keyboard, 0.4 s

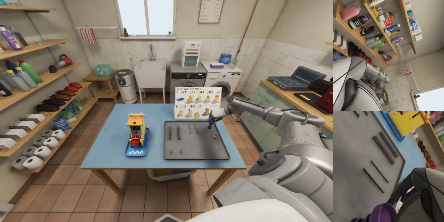R 378 663 641, 0 94 34, -100 0 0, 33, tips 13 16 134, 16 83 135, 7 47 74, -11 44 66. L -514 110 173, 34 -16 93, 89 -26 -37, 104, tips 9 10 133, 25 -112 135, 6 -113 135, -11 -113 131. Base. Head -26 41. Camera 1579, 0 65 76, 100 0 0

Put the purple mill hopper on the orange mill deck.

R> a54 r47 s13 x15 middle 0 0 -4 ring 0 1 -5
